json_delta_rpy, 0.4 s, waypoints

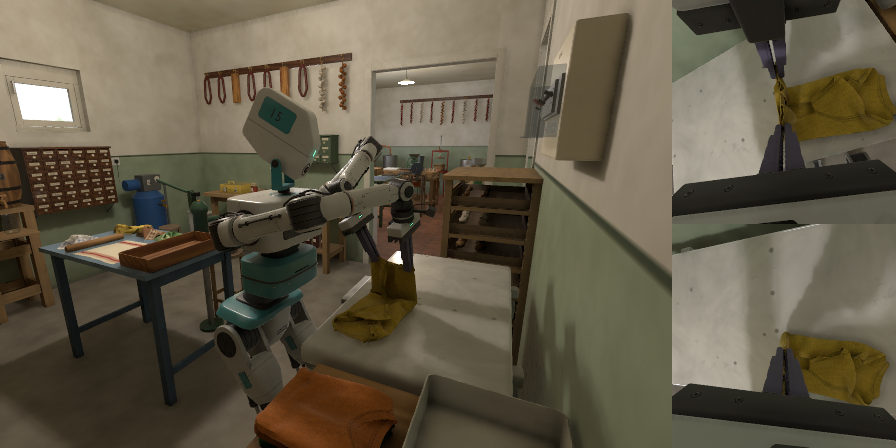R 500 78 1002, 6 23 -97, -11 -97 -24, 5. L 378 92 1006, 43 16 -89, -11 -97 -23, 4. Base. Camera 809 -884 1388, -50 83 -24, 86 51 -1

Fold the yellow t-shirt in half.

{"right": {"position": {"x": -0.5, "y": -3.5, "z": 1.1}, "grip": 0.05}, "left": {"position": {"x": -0.3, "y": -3.6, "z": 1.0}, "rotation": {"roll": 0.7, "pitch": 0.0, "yaw": 0.6}, "grip": 0.05}}
